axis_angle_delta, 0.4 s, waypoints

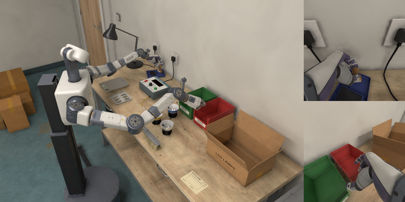R 818 -56 162, 35 55 -76, 84 -54 0, 48, tips 15 3 124, 15 90 126, 6 44 74, -10 40 66, -21 39 59. L 656 678 91, 49 -37 -79, -73 -67 -13, 20, tips 15 -28 124, 24 -62 125, 6 -64 126, -10 -42 58, -22 -41 53. Base. Camera 405 -1449 1161, 6 82 -56, 100 -10 -3

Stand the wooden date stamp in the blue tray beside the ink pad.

right position: 0.0 0.0 0.0; gripper: 4.8; thumb: 0.1 -0.1 0.0; index: 0.0 0.0 0.0; middle: 0.0 0.0 0.0; ring: 0.0 0.0 -0.1; little: 0.0 0.0 0.0
left position: 0.1 0.0 -2.0; gripper: 0.5; thumb: 0.0 -0.7 -0.1; index: -0.1 0.2 -0.1; middle: 0.1 0.4 -0.2; ring: 0.0 0.1 0.1; little: 0.0 0.0 0.0
base: 0.0 0.0 0.0
